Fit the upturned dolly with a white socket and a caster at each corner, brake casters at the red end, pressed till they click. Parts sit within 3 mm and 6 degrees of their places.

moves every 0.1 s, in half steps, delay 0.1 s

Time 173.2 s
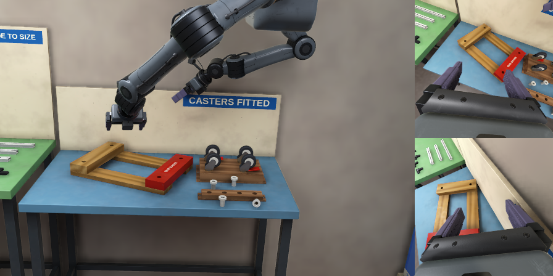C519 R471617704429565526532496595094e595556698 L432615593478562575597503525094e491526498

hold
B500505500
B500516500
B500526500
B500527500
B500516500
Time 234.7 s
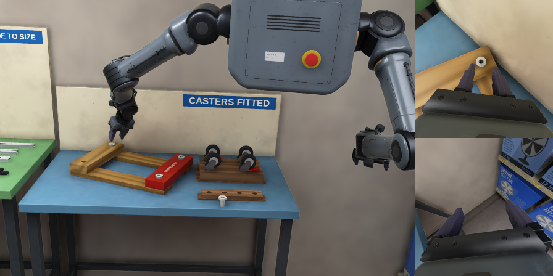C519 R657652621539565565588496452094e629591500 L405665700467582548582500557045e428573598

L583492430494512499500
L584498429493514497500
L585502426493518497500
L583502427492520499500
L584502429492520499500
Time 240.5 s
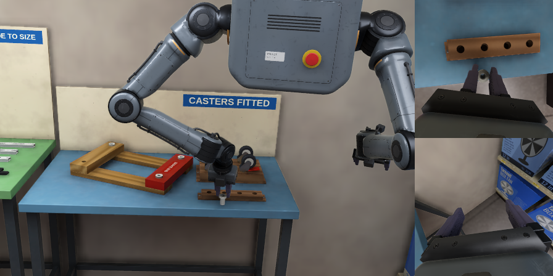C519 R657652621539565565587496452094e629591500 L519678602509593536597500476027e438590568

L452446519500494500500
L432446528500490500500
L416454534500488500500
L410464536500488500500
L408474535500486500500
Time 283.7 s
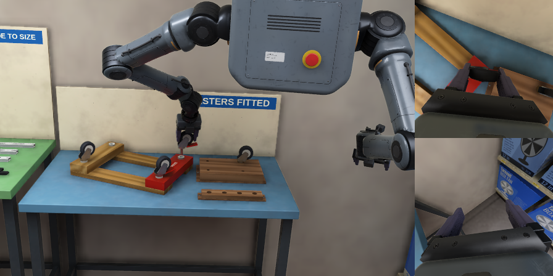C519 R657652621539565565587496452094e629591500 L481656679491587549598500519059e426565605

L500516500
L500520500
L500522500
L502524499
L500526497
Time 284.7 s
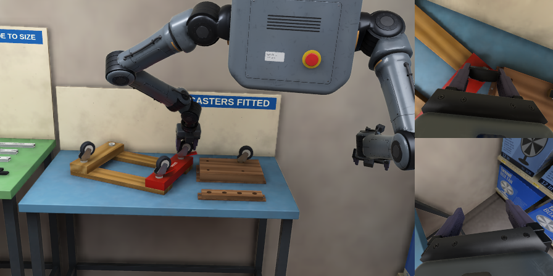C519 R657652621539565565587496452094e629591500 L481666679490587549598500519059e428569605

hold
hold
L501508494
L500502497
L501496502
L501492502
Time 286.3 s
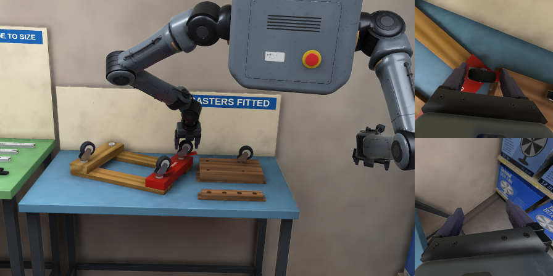C519 R657652621539565565587496452094e629591500 L481664680491587549598500519081e428569605

hold
hold
L500496500
L500484500
L500468500
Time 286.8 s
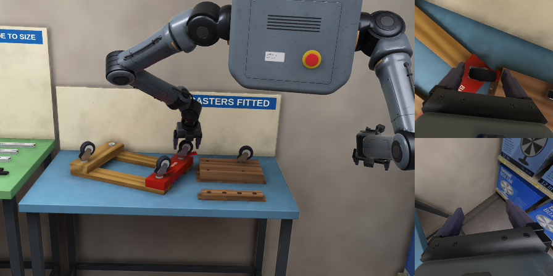C519 R657652621539565565587496452094e629591500 L481664680491587549598500519083e428569605

L499452498
L503442500
L507440503
L531446503
L566458503500502500500
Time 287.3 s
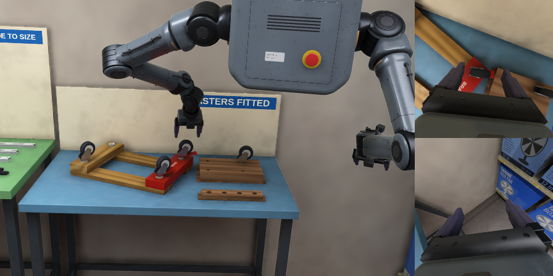C519 R657652621539565565587496452094e629591500 L483650680491587549598500519083e426564606

L593474504503506500500
L604486505504508502500
L606500504504508502500
L607508506504508502500
L607514506504510502500
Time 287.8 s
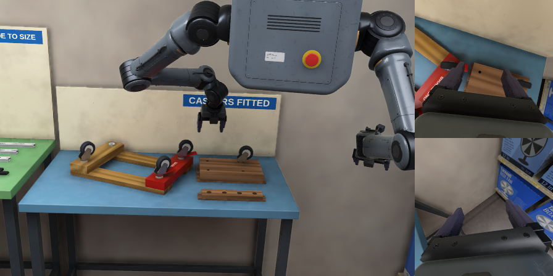C519 R657652621539565565587496452094e629591500 L509645681493585552599501512083e439576614

L606520504504510502500
L600522503504508502500
L596526504503508500500
L583526503503506500500
L566524503503504500500
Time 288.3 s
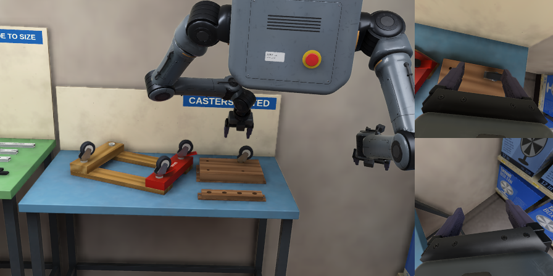C519 R657652621539565565587496452094e629591500 L537651682496583555600502504083e459586624

L547520501
L530514501
L514508500
hold
L500500500
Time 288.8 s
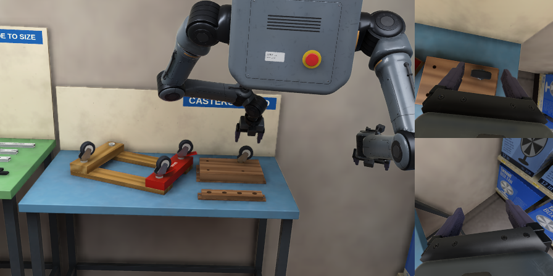C519 R657652621539565565587496452094e629591500 L546655683496583556600502503083e468587629

hold
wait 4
L500510500500502500500
L499520498
L497536500
L498550501
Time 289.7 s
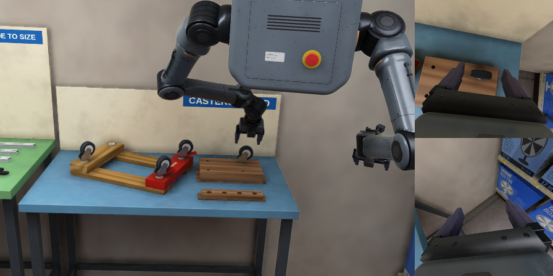C519 R657652621539565565587496452094e629591500 L546657682497583556600502502083e468586630

L498552501
L498546501
L499534498
L499520498
L500508500
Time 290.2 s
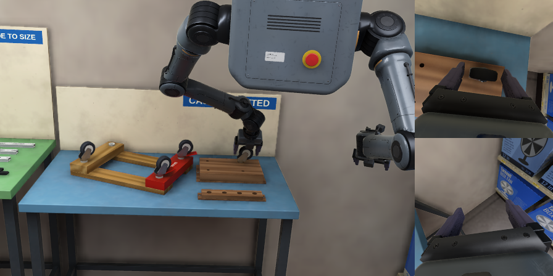C519 R657652621539565565587496452094e629591500 L546670683497583556600502502083e470584633

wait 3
L499500498500500500460
L500500500500500500460
L500500500500500500460
hold
hold
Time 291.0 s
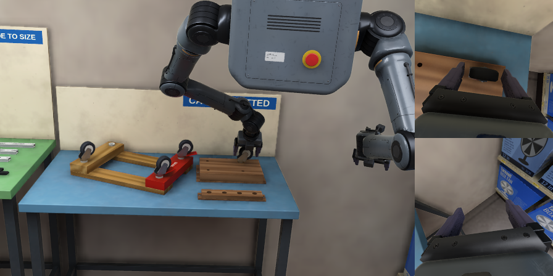C519 R657652621539565565587496452094e629591500 L546671683497583556600502502083e471584633

L500500500500500500460
L500500500500500500460
L500502500500500500490
L500496500500500500490
L500484500500500500490
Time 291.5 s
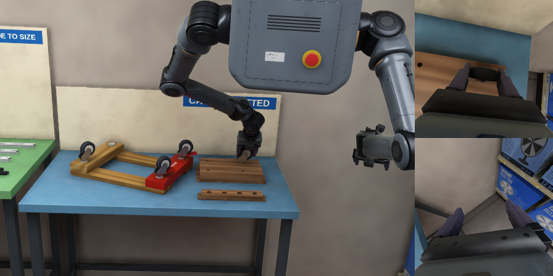C519 R657652621539565565587496452094e629591500 L546671683497583556600502502059e471584633

L500468500
L500452500
L491436501
L478424503500498500500
L463420506
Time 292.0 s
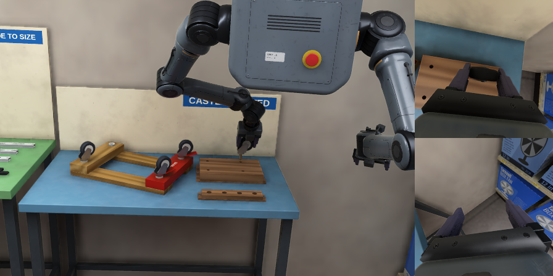C519 R657652621539565565587496452094e629591500 L544658682497583556600502502059e467584631

L447420508500496500500
L428428512501494502500
L413442512501494502500
L404456513500494500500
L400472514500494500500
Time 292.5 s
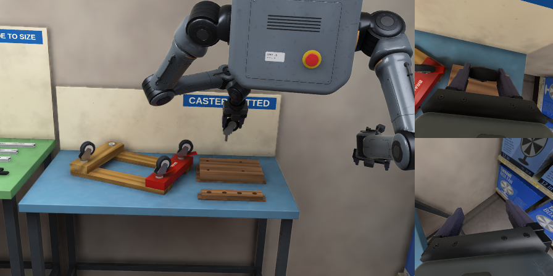C519 R657652621539565565588496452094e629591500 L526639685495583556600502506059e458589620

L398484515500492500500
L397494513500492500500
L397498513500492500500
L394500513500490500500
L394500513502490499500
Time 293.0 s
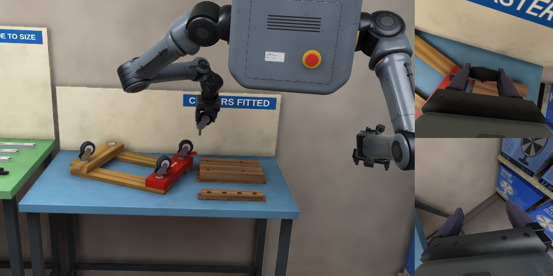C519 R657652621539565565588496452094e629591500 L497636689491583555599502514059e438577612

L395500514502490499500
L395500514500490500500
L395500514500490500500
L396502512500490500500
L394500513500490500500
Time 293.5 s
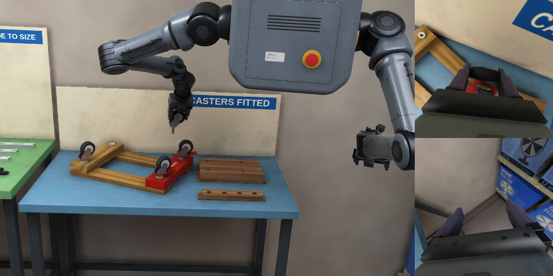C519 R657652621539565565588496452094e629591500 L468637693486583554597501523059e423561604

L397500513502490499500
L397502513500492500500
L396506512500492500500
L396510512500492500500
L397516513500494500500
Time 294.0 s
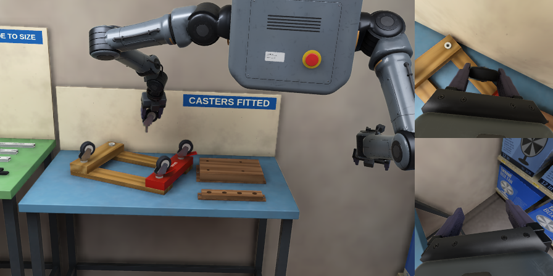C519 R657652621539565565588496452094e629591500 L439638696482583553595501532059e417548599

L400522514500494500500
L405532510
L414540509500496500500
L428540509500496500500
L444536507
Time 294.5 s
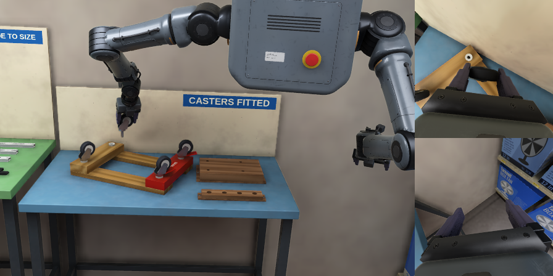C519 R657652621539565565587496452094e629591500 L413646699480583552593500536059e417549598

L462530505501498502500
L477520502
L488510501
hold
L498500501
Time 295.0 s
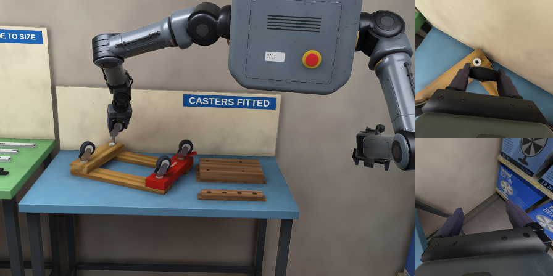C519 R657652621539565565587496452094e629591500 L405653700479583552593500537059e419555600

hold
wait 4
L497500510
L492502520
L489502532
L486506536
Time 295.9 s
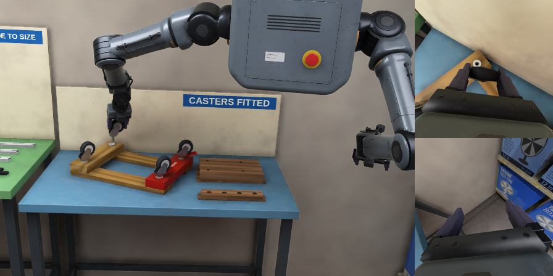C519 R657652621539565565587496452094e629591500 L404653703479583552593500537059e421556601

L487508531499498498500
L490510521
L494510512500500500500
L497512507
L500514503
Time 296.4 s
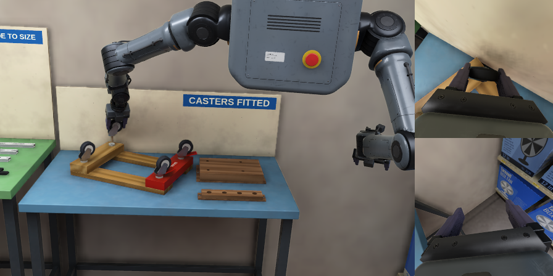C519 R657652621539565565587496452094e629591500 L402655710480583551593500537059e426562608

L500516500
L499518498
L500522500
L501526502
L500524500
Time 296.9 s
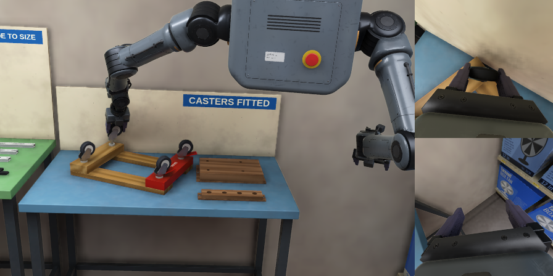C519 R657652621539565565587496452094e629591500 L401661710480583551593500537059e428566609

L502522499
L502520496
L504516495
L505518489
L506520488
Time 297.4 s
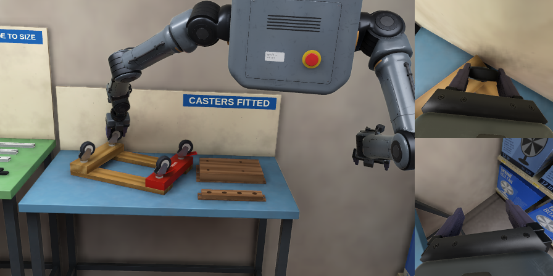C519 R657652621539565565587496452094e629591500 L401665710479583552593500537059e431569611

L506520488
hold
hold
L504512492
L503504498
L501498502
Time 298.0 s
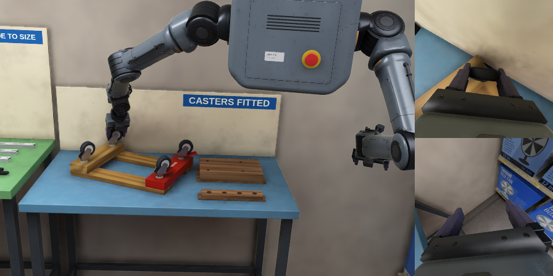C519 R656652621539565565587496452094e629591500 L401666710479583552593500537059e431569610

L500492503
hold
hold
hold
L499492506500500500525
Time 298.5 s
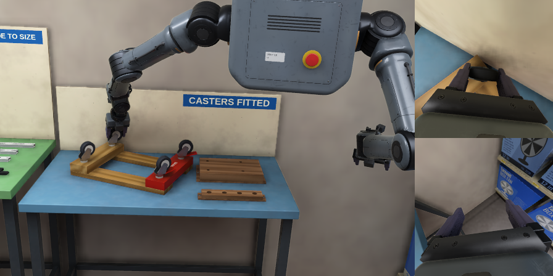C519 R657652621539565565587496452094e629591500 L401666710479583551593500537059e431569611

hold
hold
hold
hold
hold
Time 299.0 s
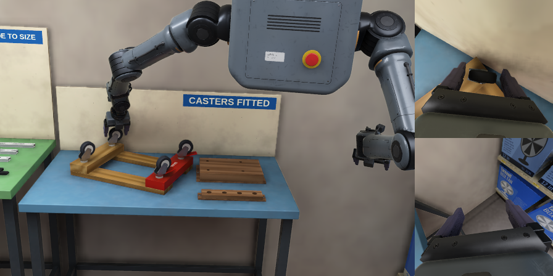C519 R657652621539565565587496452094e629591500 L401664711479583552593500537084e431568611

L502498496
L500486497
L498470497
L501454494
L506442481
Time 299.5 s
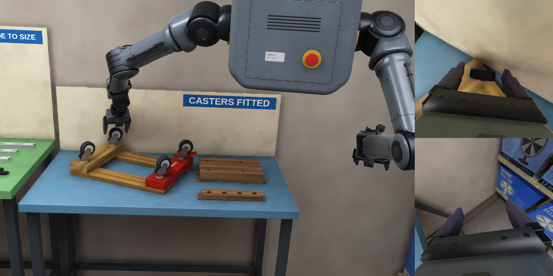C519 R657652621539565565587496452094e629591500 L401660710479583552593500538084e429566610

L514434461
L522434443
L524438437
L525448441
L521462449
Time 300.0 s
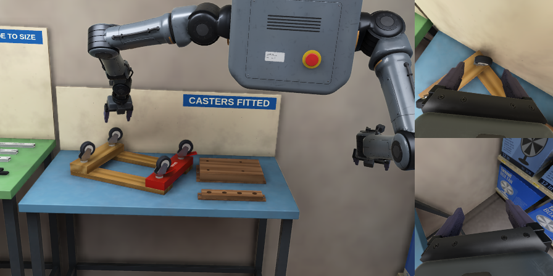C519 R657652621539565565588496452094e629591500 L406642697479583552593500537084e417547598

L517476461
L510486476
L505494487
hold
hold
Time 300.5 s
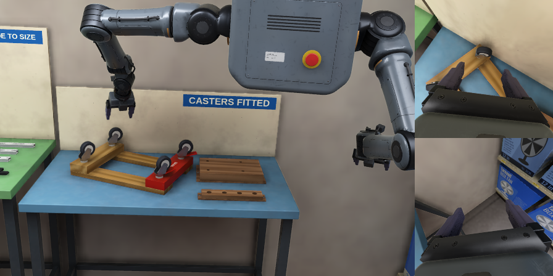C519 R657652621539565565587496452094e629591500 L409637690479583552593500537084e414533594

L500500500
hold
L500500500
hold
hold
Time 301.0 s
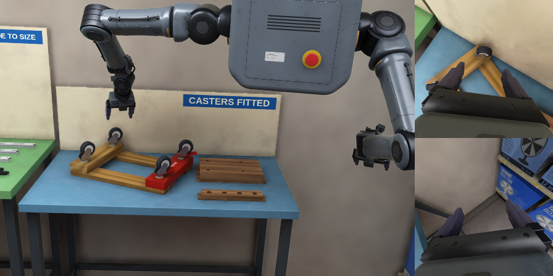C519 R657652621539565565587496452094e629591500 L409637690479583551593500537084e414533594

hold
hold
hold
hold
hold
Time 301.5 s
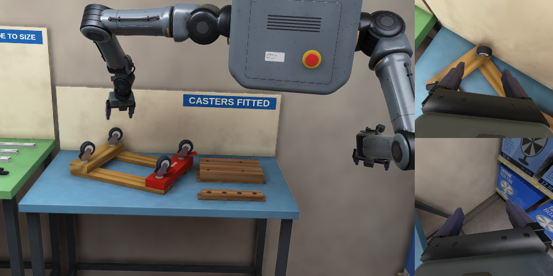C519 R657652621539565565587496452094e629591500 L409637690479583551593500537084e414533594

done
